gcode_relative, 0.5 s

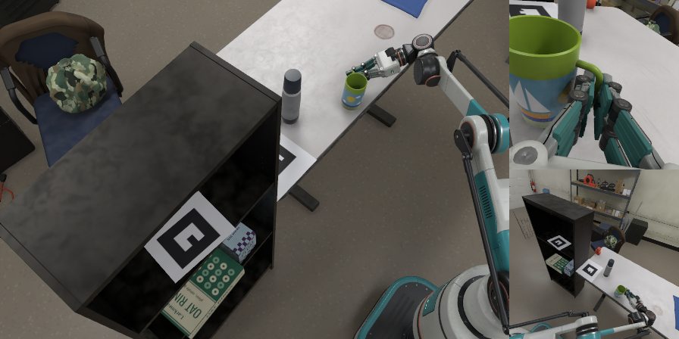R 780 -441 850, 59 72 -37, 77 -64 0, 8. Camera 370 562 2138, 31 -34 -89, -77 -64 -2

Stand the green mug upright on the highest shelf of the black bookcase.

G91 G1 X-1.6 Y7.9 Z32.2 A0.0 B0.0 C0.0 S0.4
